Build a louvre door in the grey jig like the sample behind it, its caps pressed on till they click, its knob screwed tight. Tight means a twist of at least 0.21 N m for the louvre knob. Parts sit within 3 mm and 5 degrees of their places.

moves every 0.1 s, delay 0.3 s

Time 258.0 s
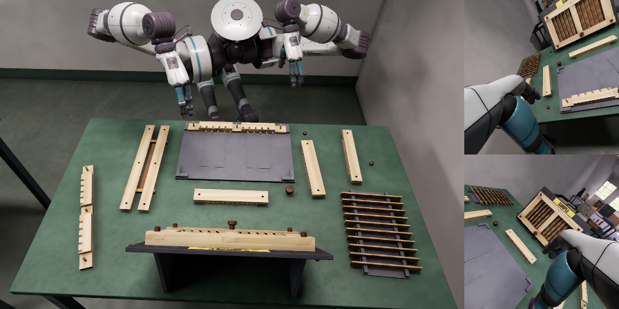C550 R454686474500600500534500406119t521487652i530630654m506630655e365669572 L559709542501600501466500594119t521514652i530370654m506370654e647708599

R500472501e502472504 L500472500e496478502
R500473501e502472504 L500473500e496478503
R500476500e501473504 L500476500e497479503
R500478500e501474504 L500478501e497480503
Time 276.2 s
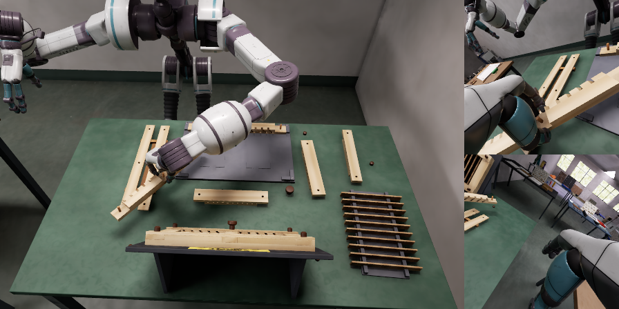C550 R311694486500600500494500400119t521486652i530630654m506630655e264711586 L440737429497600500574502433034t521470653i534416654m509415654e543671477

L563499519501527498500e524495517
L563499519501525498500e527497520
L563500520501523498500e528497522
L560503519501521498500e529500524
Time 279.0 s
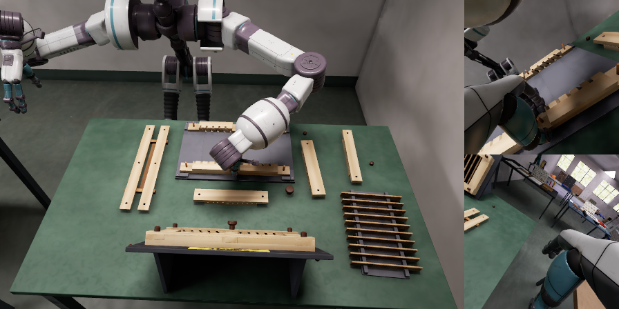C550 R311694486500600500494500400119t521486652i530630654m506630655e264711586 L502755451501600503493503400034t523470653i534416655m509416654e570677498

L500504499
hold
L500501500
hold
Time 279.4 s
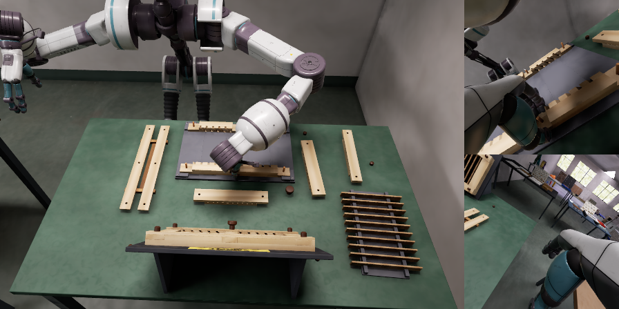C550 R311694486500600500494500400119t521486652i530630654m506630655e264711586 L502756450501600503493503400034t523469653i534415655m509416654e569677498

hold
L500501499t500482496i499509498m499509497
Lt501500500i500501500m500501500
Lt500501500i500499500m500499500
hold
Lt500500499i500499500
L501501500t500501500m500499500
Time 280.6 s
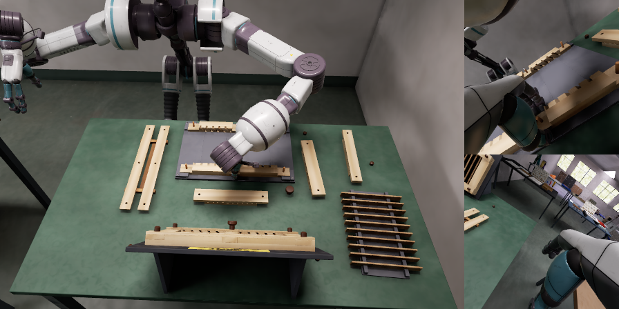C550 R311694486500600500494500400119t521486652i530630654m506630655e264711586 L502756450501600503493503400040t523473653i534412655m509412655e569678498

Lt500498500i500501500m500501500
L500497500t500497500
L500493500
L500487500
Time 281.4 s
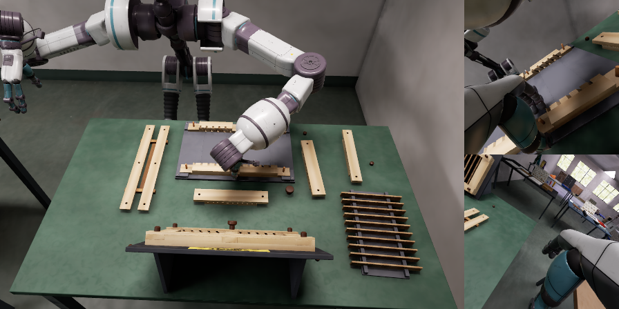C550 R311694486500600500494500400119t521486652i530630654m506630655e264711586 L502753450501600503493503400052t521478653i533406654m509406654e570677498

L501474501e501482501
L500481500e500482501
Le499488500
L500499500
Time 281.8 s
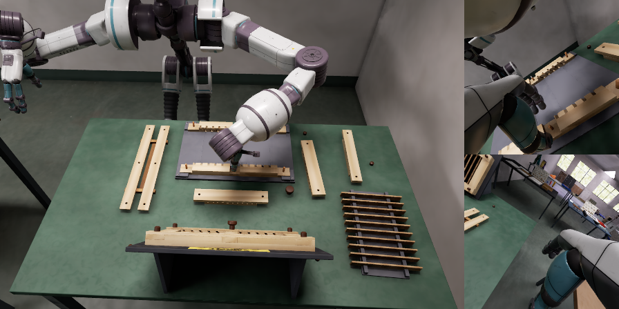C550 R311694486500600500494500400119t521486652i530630654m506630655e264711586 L502742450501600503493503400052t521478653i533406654m509406654e570671499

hold
hold
hold
B500502500
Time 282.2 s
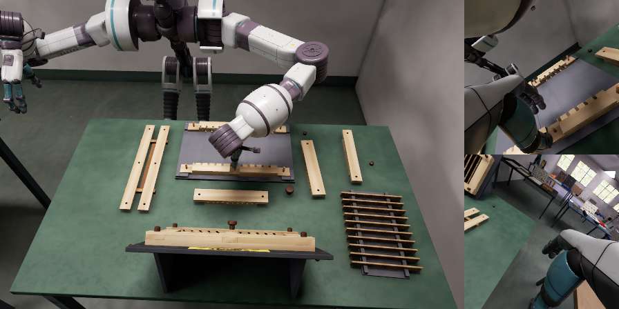C550 R311694486500600500494500400119t521486652i530630654m506630655e264711586 L502738450501600503493503400052t521478653i533406654m509406654e570666499

B500505500
B500509500
B500513500
B500516501
B500520501
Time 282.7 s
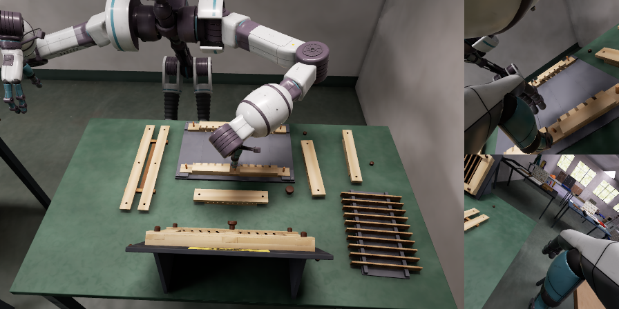C550 R311694486500600500494500400119t521486652i530630654m506630655e265711586 L503737450501600503493503400052t521478653i533406654m509406654e571666499

B499523501
B499527500
B499529501
B500532501
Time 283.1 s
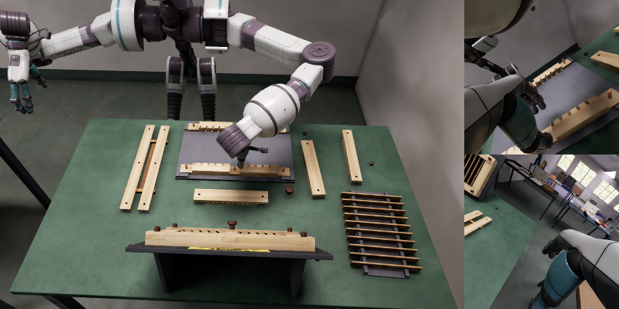C550 R318694485500600500495500400119t521486652i530630654m506630655e271711585 L509737449501600503493503400052t521478653i533406654m509406654e577666499

L501501500 B500534501
B500536501
B499538501
B499540502
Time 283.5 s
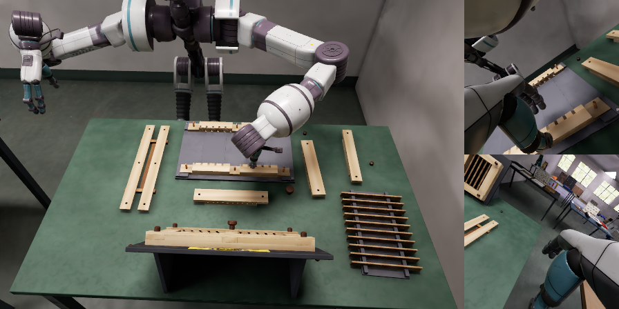C550 R330694485500600500495500400119t521486652i530630654m506630655e282711585 L521737449501600503493503400052t521478653i533406654m509406654e589666499

B499541501
B500542502
B500542501
B499542501
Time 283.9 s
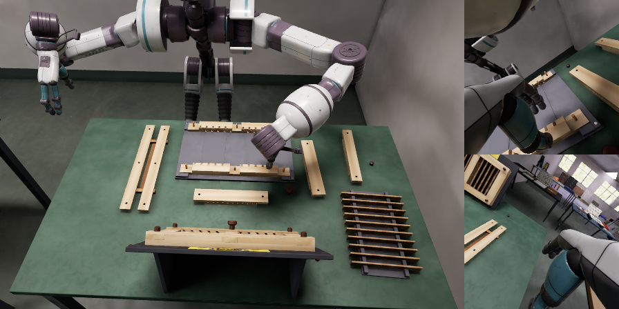C550 R345694484500600500495500400119t521486652i530630654m506630655e298711584 L537738449501600503493503400052t521478653i533406654m509406654e605666499

B499541501
B499541502
B500540502
B500539501
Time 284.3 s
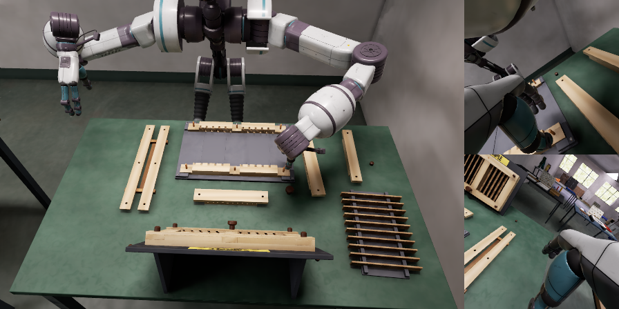C550 R363694483500600500495500400119t521486652i530630654m506630655e315711582 L554738449501600503494503400052t521478653i533406654m509406654e622666499

B500537501
B499535501
B499532501
B499530501
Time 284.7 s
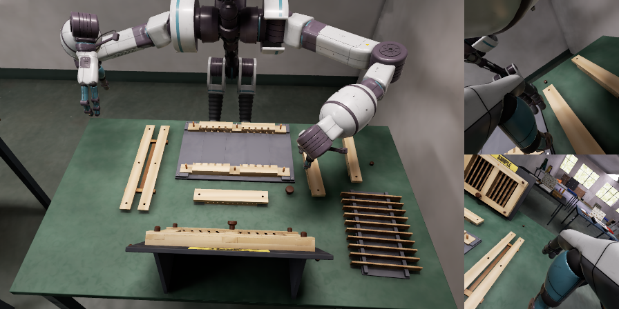C550 R380694482500600500496500400119t521486652i530630654m506630655e331711581 L572738449501600503494503400052t521478653i533406654m509406654e639666499

B500527501
B500524501
B500521500
B499517500
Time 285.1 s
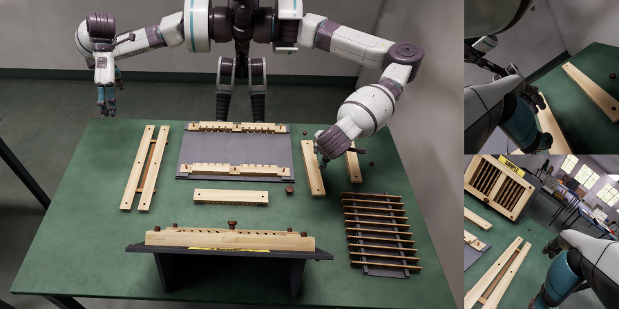C550 R394693482500600500496500400119t521486652i530630654m506630655e345711581 L585738449501600503495503400052t521478653i533406654m509406654e652666499

B500514500
B500510501
B500506501
hold
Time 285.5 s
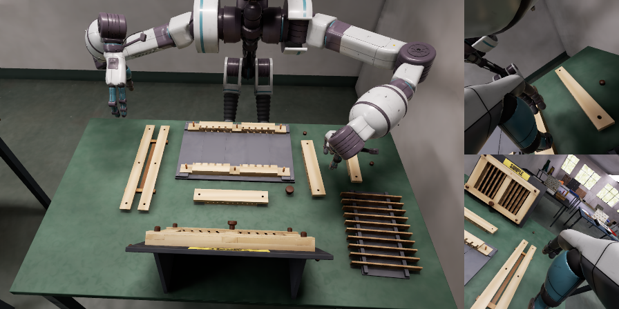C550 R403694481500600500496500400119t521486652i530630654m506630655e353711580 L594738448501600503495503400052t521478653i533406654m509406654e661666499

hold
L500499499
L508500492499500500500t500497500i500503500m500504500
L519500484498500500500t500493500i500507500m500507500
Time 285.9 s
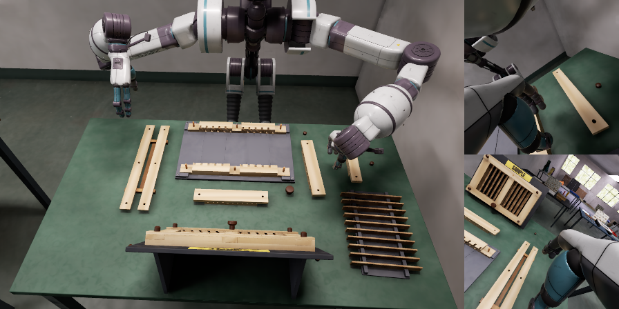C550 R406694481500600500497500400119t521486652i530630654m506630655e356711580 L598738449501600503495503400052t521478653i533406654m509406654e664666499

L533501473495501500500t500490500i500510500m500510500
L542500464492502501500t500489500i500511500m500511500e507498508
L547500459490502501500t500490500i500511500m500511500e507496508
L548500458489502500500t500491500i500511500m500511500e505495506
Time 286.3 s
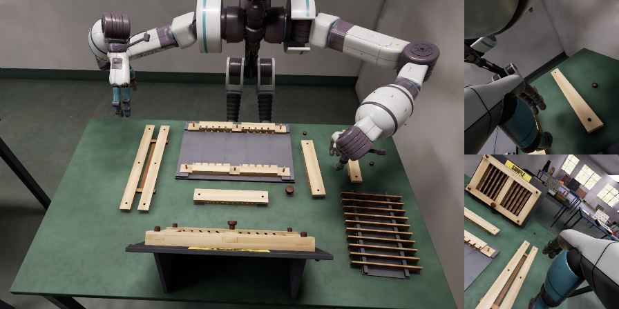C550 R405694481500600500497500400119t521486652i530630654m506630655e356711580 L600738446501600502495502400046t521476653i533409654m509409654e665667500

L545506462490501500500t500491500i500504500m500505500
L538510466491501500500t500497500i500504500m500505500
L526521478493501499500t500497500i500503500
L515527487495501499500i500501500
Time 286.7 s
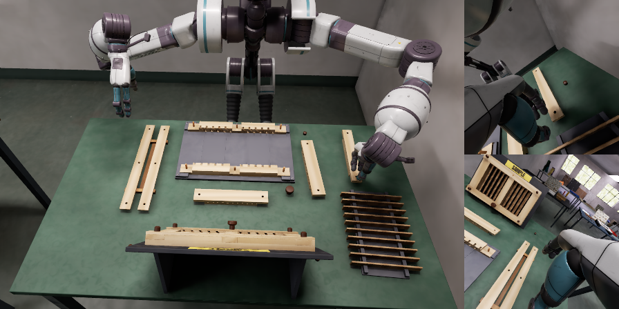C550 R406694481500600500497500400119t521486652i530630654m506630655e356711580 L619738430499600491492490401021t522463653i534423654m509423655e667666502

L506529495t501491498i499504499m499505498
L502526498t500498500i500501500m499500500e499506499
L499516500t500496499i500502499m500502499
Lt499503501i501499501m500498501
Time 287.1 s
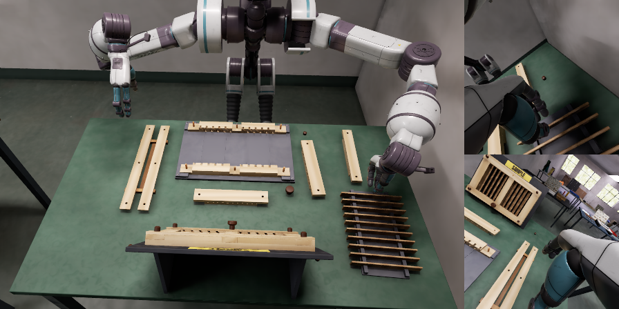C550 R406694481500600500497500400119t521486652i530630654m506630655e356711580 L630745420499598482491482402011t522459653i534427654m509427655e668669503

L500501500499500500500
L500499500m500498501
hold
L500502500
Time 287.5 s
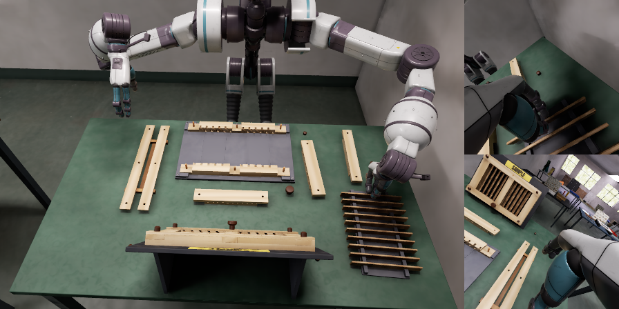C550 R405694481500600500497500400119t521486652i530630654m506630655e356711580 L631752420499598481491481402005t522454652i533429654m509429654e667671502

L500508500501500499500
L500512500
L499513500
L500510501
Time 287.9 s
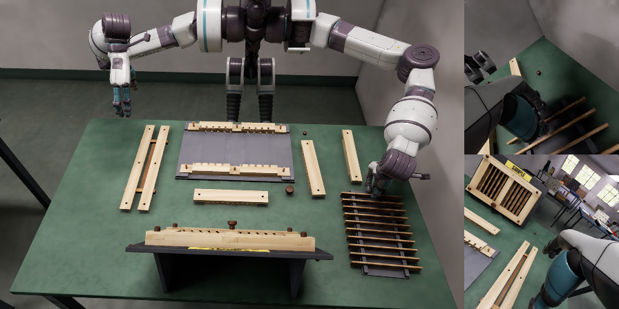C550 R405694481500600500497500400119t521486652i530630654m506630655e356711580 L631752420499598480491480402009t521457653i534427655m509427655e668671502

hold
hold
hold
L499500500501500500500
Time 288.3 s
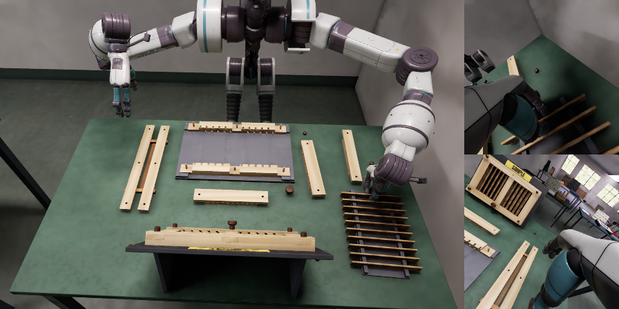C550 R405694481500600500497500400119t521486652i530630654m506630655e356711580 L631757420500598481491481402009t521457653i534427655m509427655e667673501

hold
hold
Lt500498500i500503500m500502500
Lt500495500i500506500m500505500
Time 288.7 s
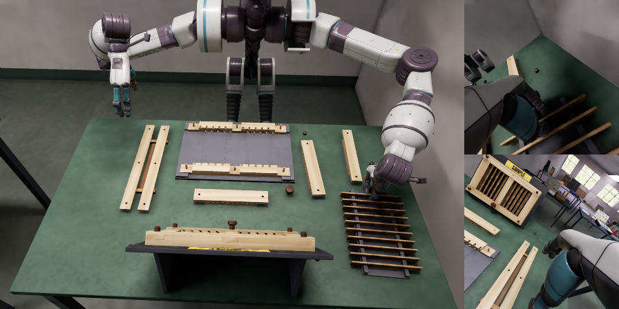C550 R405694481500600500497500400119t521486652i530630654m506630655e356711580 L631757420500598482491482402009t521457653i534427655m509427655e667673501

Li500507500m500505500
Lt500495500i500506499m500506500
Lt500496499i499503499m500502499
Lt501489496i498506497m500504497
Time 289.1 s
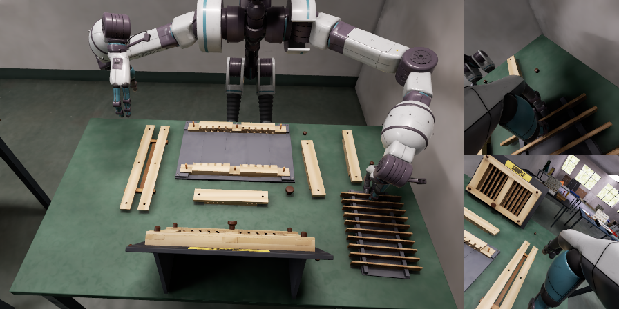C550 R405694481500600500497500400119t521486652i530630654m506630655e356711580 L631757420500598482491482402006t522455653i534430655m509429655e667673501

Lt502482493i497508496m499506495
Lt502482493i498509496m499508496
Li498511496
Lm499509496
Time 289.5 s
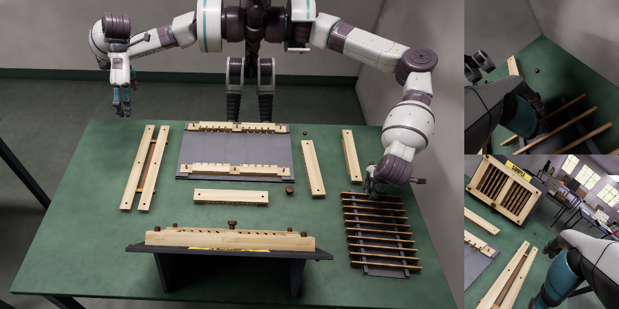C550 R405694481500600500497500400119t521486652i530630654m506630655e356711580 L631757420500598482491482402002t521454654i534432655m509431655e667673501

hold
hold
L500491499
L500483499
L500475500499499500500
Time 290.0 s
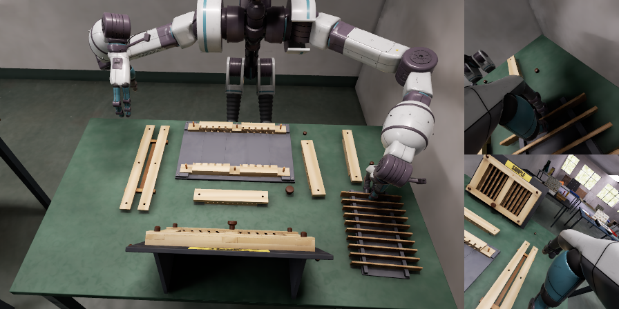C550 R405694481500600500497500400119t521486652i530630654m506630655e356711580 L631757420500598482491482402000t521452653i535432655m509432654e667673501

L499473502499498500500e504488505
L491465506497493500500e507484509
L480460512495488500500e510484513
L463470523494483500500e511491514
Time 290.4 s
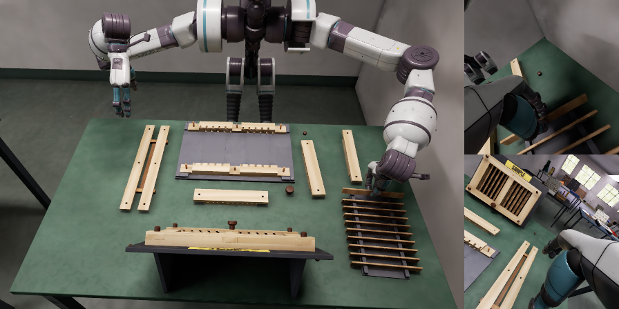C550 R405694481500600500497500400119t521486652i530630654m506630655e356711580 L630750420500598481492481402000t521453653i534432655m509432654e667672502

L450485532493479500500e510494513
L442496536492476499500
L440497536491474499500
L439500536491472498500e502498502
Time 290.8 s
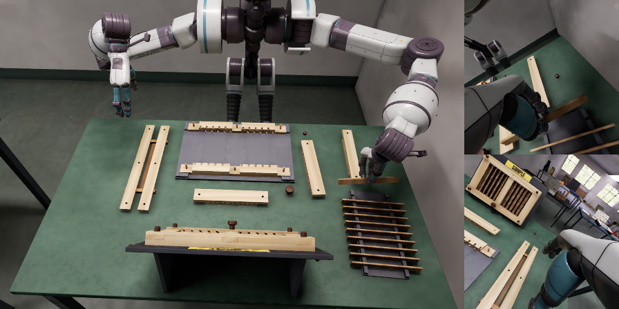C550 R405694481500600500497500400119t521486652i530630654m506630655e356711580 L620737426505597474509474404000t521453653i534433655m509432654e671666506

L439499536491471498500e496494496
L438499535491471497500e490491489
L438499536492471496500e483492481
L438499535493470494500e474490472
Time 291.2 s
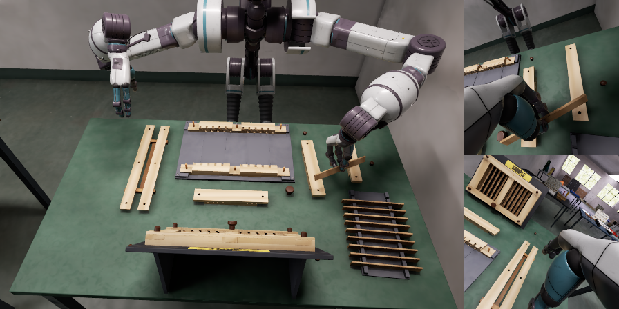C550 R406694481500600500497500400119t521486652i530630654m506630655e356711580 L597736439521592466541460418000t521453653i534433655m508432654e673665509

L438499534493470493500e466485466
L438500534494471493500e456483461
L437500534495473493500e447483458
L438500534496474493500e440484458
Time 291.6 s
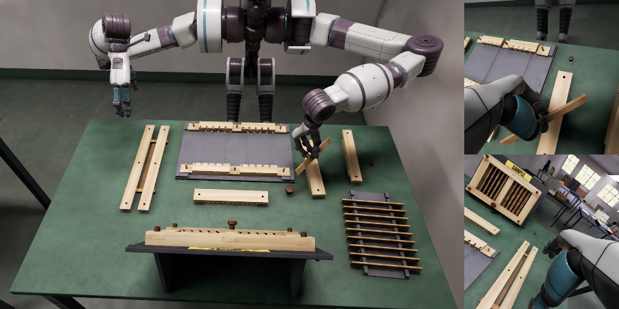C550 R406694481500600500496500400119t521486652i530630654m506630655e356711580 L573735453543584468565446446000t521453653i534433655m508432654e666661502

L439500533497476493500e434485460
L443503532498479493500e436488465
L449508529499483495500e440496471
L466518521500487496500e459504480
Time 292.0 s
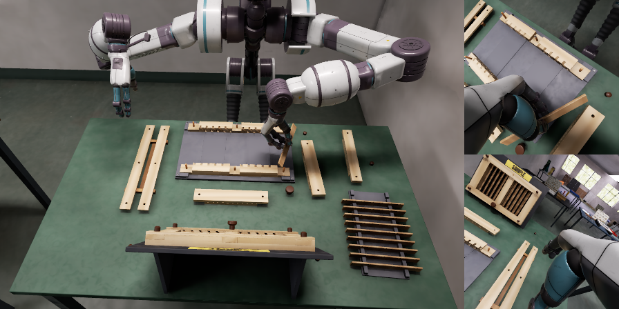C550 R405694481500600500496500400119t521486652i530630654m506630655e356711580 L550734467563576482573435478000t521453653i534433655m508432654e645653485

L484525512500491498500e478512488
L499529505e493517494
L505526501e501514498
L505517500
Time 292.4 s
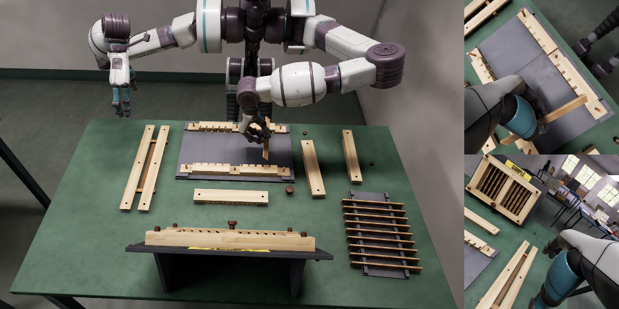C550 R405694481500600500496500400119t521486652i530630654m506630655e356710580 L532739477571570496570429495000t521453653i534433655m508432654e622651472

hold
hold
hold
hold
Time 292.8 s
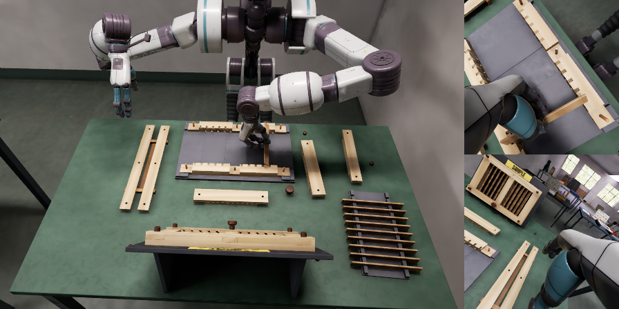C550 R406694481500600500497500400119t521486652i530630654m506630655e356711580 L534748478571570498570429496000t521453653i534433655m508432654e620656470

L502502500498499502500
L503504500496498504500
L503505501496498504500
L502504501497499502500
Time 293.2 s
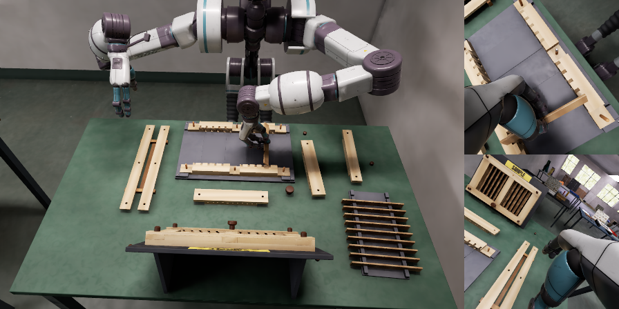C550 R405694481500600500497500400119t521486652i530630654m506630655e356711580 L533747478571570498570429496000t521453653i534433655m508432654e620656470

L500504500
L499504500499500500500
L500503501499500500500
L502502502499501500500
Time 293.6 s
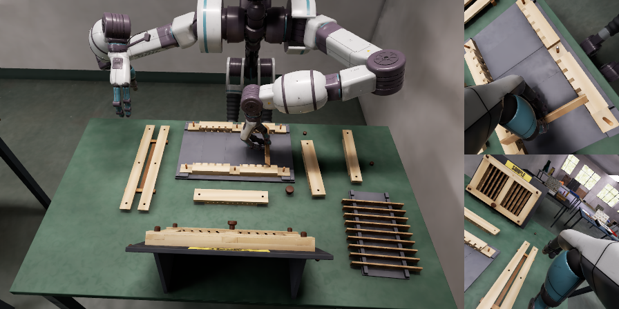C550 R406694481500600500497500400119t521486652i530630654m506630655e356711580 L534749478568573495573432502000t521453653i534433655m508432654e624657472

L502501503
L502501503
L501502502501500500500
L501502500502500500500
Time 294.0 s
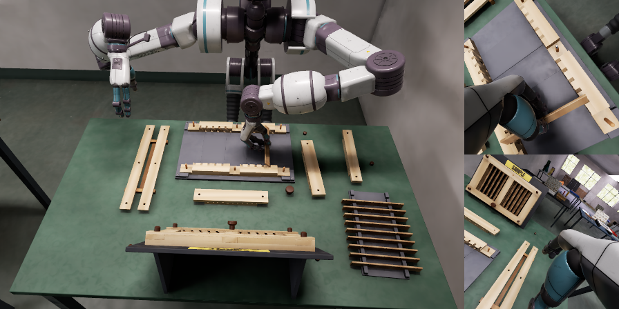C550 R405694481500600500497500400119t521486652i530630654m506630655e356711580 L535750478568573494573432502000t521453653i534433655m508432654e624658471

L500502500503500500500
L500502500
L500503499502500500500
L502503499
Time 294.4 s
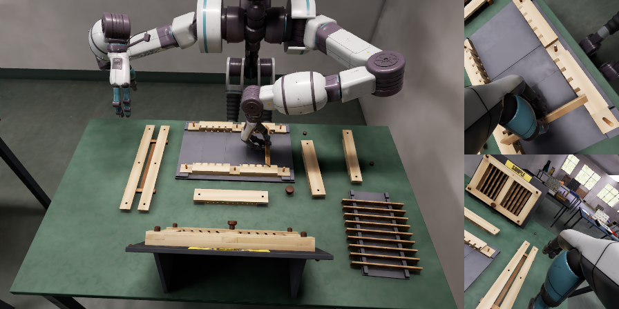C550 R405694481500600500497500400119t521486652i530630654m506630655e356711580 L535751479568573495573432501000t521453653i534433655m508432654e624658472

L504504499501499500500
L505505498501498500500
hold
hold
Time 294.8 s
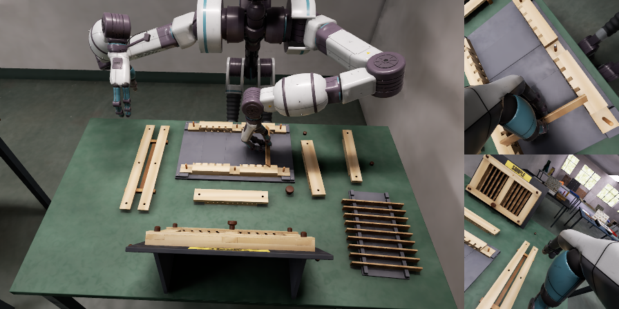C550 R405694481500600500497500400119t521486652i530630654m506630655e356711580 L535752479568573497573432499000t521453653i534433655m508432654e625659472

hold
Lt502487496i498507497m500506497
Lt501496499i499502499m500502499
Lt500501500i500499500m500499500
hold
Lt500501500i500499500m500499500
hold
Lt500502500i500498500m500498500
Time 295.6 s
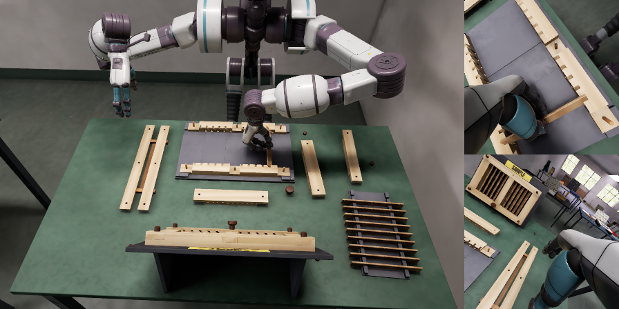C550 R405694481500600500497500400119t521486652i530630654m506630655e356711580 L536753478568573499573432500003t521455653i534432655m509431655e626660472

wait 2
Li500497500m500499500
L499499500t500499500
L493492501
L487484501i499500500e488489496
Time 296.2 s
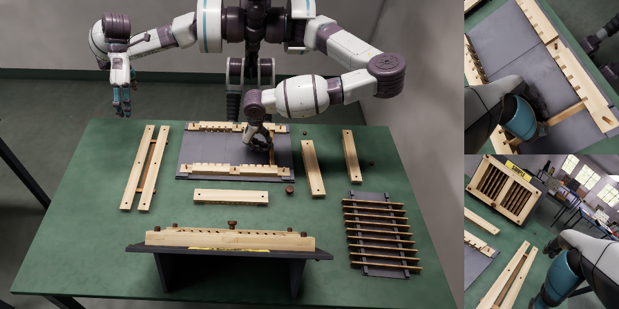C550 R405694481500600500497500400119t521486652i530630654m506630655e356711580 L536753478568573499573432500008t521457653i534430655m509429655e626660472

L484474501500502501500e488484498
L489469499500505502500e496481502
L511471489500510503500t501501500
L534477476501515505500
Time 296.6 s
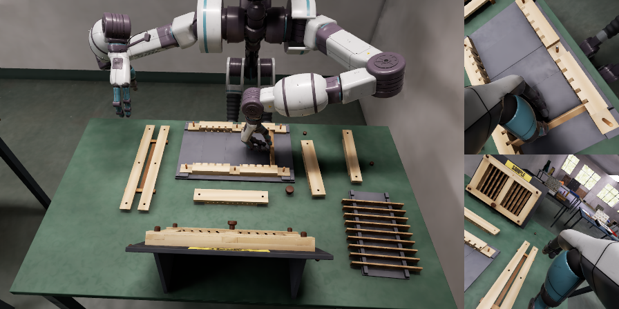C550 R406694481500600500497500400119t521486652i530630654m506630655e356711580 L534750479568573499573432500008t521456653i534427655m509428655e624659471

L551486467502519506500e560503530
L557495465502522507500e562509535
L558499463503524507500e560512538
L558500464504526507500e554515539
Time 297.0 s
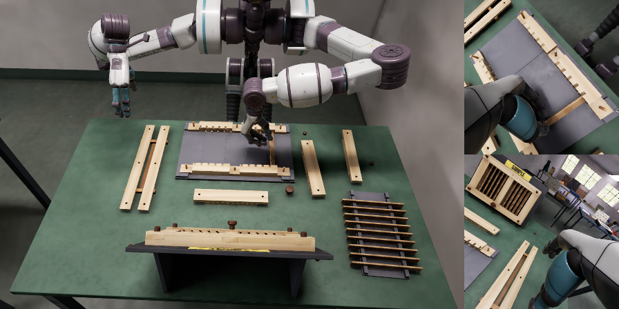C550 R405694481500600500497500400119t521486652i530630654m506630655e356711580 L536739474564576490575435490009t521457653i533428655m509428655e631653476

L558498462504528507500e547515538
L558499462505529506500e539513534
L559499462506529506500e529513528
L558499462507530505500e521510521
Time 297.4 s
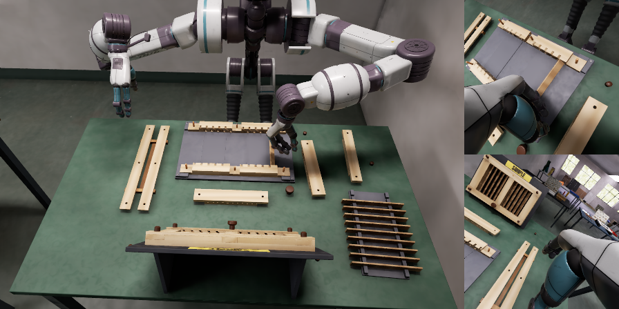C550 R406694481500600500497500400119t521486652i530630654m506630655e356711580 L559738459549583475574445462009t522457653i533428655m509428655e655658491

L557499461508530504500e514507514
L557500461508529503500e505504506
L557499460508528502500
L557499460508527501500
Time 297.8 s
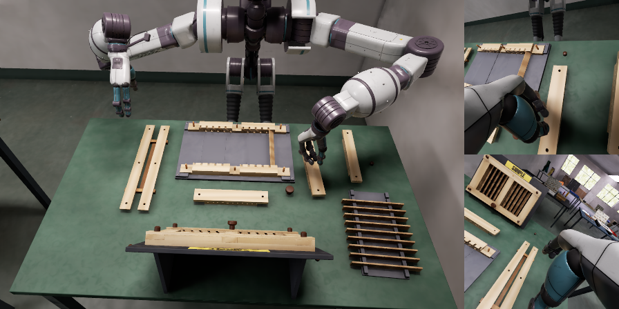C550 R406694481500600500497500400119t521486652i530630654m506630655e356711580 L582737444527590466557456430009t522457653i533428655m509428655e669664504

L556500460508526500500e491501489
L554501460507523499500e487500485
L550504463506520498500e485501483
L543510468505517497500e485502484
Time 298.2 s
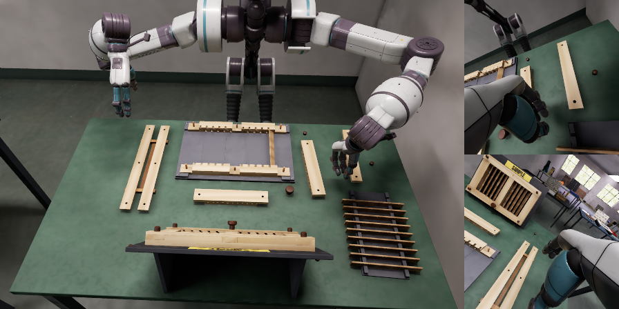C550 R405694481500600500497500400119t521486652i530630654m506630655e356711580 L605737429508595470527469409009t522457653i533428655m509428655e670666506

L530520478503513497500e488505487
L516527487502509497500e490509489
L506529494e493510492
L500526497e496509496
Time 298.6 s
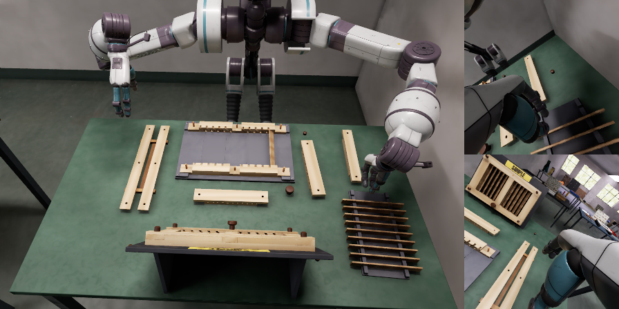C550 R405693481500600500496500400119t521486652i530630654m506630655e356711580 L625739415499598478499478402009t522457653i533428655m509428655e665667500

L499517499499500499500e499506499
L499506500
hold
hold
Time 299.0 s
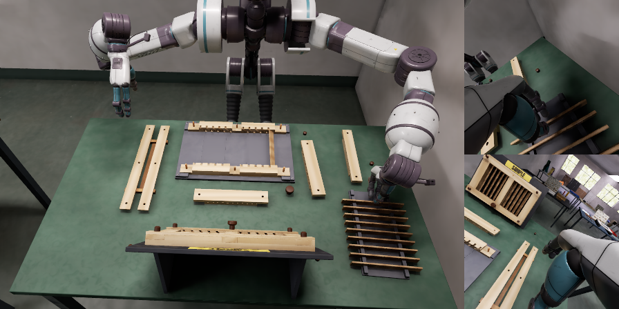C550 R405694481500600500497500400119t521486652i530630654m506630655e356711580 L630750412499598481491481402009t522457653i533428655m509428655e662670497

hold
L500506500
L500511500
L500514500
